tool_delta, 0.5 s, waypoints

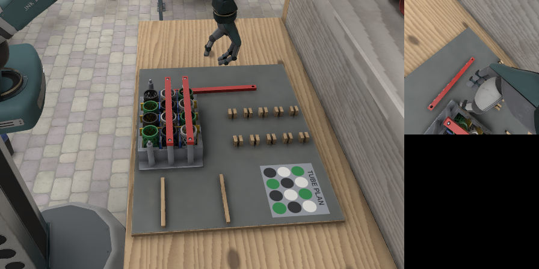R 50 661 987, -53 85 -3, 84 53 10, 36, tips 15 21 124, 24 72 125, 6 72 125. Base. Camera 843, 1 71 70, 100 -2 0

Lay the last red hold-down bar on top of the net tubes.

R527530497510497501501t500499500i500501500 B500500500
